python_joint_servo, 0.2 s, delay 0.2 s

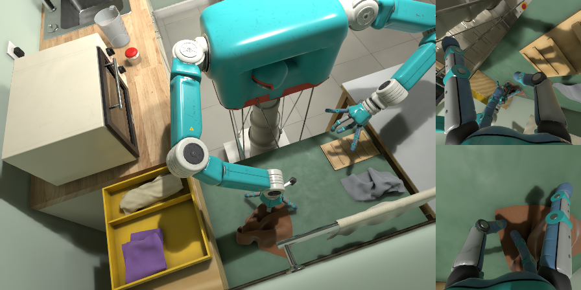R joints 80 33 -107 91 81 -53 109, 429 -130 767, 2 1 -100, 85 -52 1, 14, tips 0 -14 123, 90 0 114, 0 14 123, -95 0 110. L joints 20 75 -52 134 85 -39 -43, 262 189 864, 2 -70 -71, 0 71 -70, 28, tips 0 21 123, 91 0 113, 0 -21 123, -96 0 109. Torso joints 465. Base. Camera 672 -264 1773, -48 0 -88, 25 96 -14
right.servo_j([1.404, 0.579, -1.862, 1.596, 1.419, -0.930, 1.911])
right.gripper.move(0.014)
right.move_thumb(0.000, -0.014, 0.123)
right.move_index(0.090, 0.000, 0.114)
right.move_middle(0.000, 0.014, 0.123)
right.move_ring(-0.095, 0.000, 0.110)
left.servo_j([0.343, 1.314, -0.900, 2.345, 1.490, -0.688, -0.756])
left.gripper.move(0.028)
left.move_thumb(0.000, 0.021, 0.123)
left.move_index(0.091, 0.000, 0.113)
left.move_middle(0.000, -0.021, 0.123)
left.move_ring(-0.096, 0.000, 0.109)
torso.move(0.465)
base.move(0.000, 0.000, 0.000)

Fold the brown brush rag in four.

right.servo_j([1.418, 0.578, -1.868, 1.593, 1.439, -0.927, 1.901])
right.move_index(0.094, 0.000, 0.110)
right.move_ring(-0.096, 0.000, 0.108)
left.gripper.move(0.029)
left.move_index(0.096, 0.000, 0.109)
